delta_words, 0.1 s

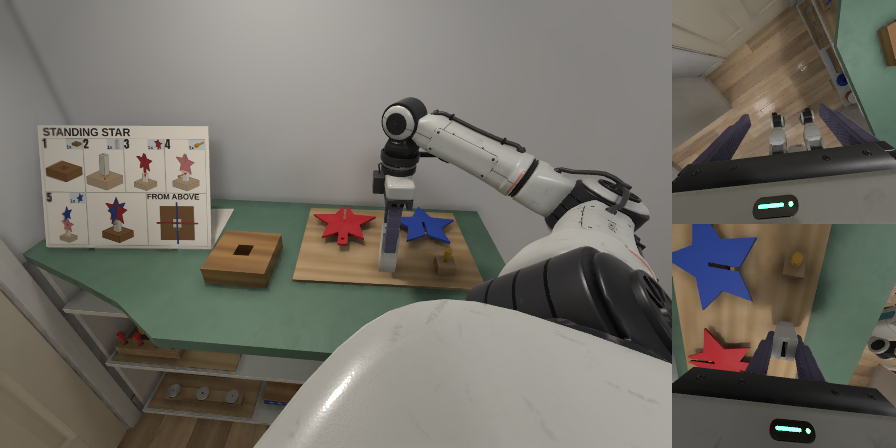R 115 405 516, 0 100 0, -6 0 -100, 36. L -332 189 76, 0 100 0, 50 0 87, 128. Base. Head -60 35. Camera 491, 0 57 82, 100 0 0

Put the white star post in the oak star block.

R left 1 up 11 close 36 E501500
